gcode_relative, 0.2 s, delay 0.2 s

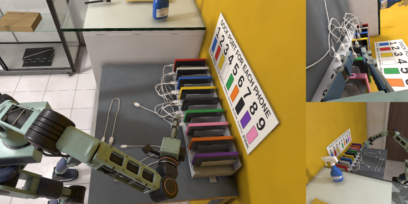R 664 -52 110, 32 93 -19, -3 21 98, 25. Base. Camera 502 -477 802, 9 61 -79, 99 -10 4

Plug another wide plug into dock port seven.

G91 G1 X-6.3 Y10.0 Z8.7 A-7.8 B-2.7 C9.7 S25.0
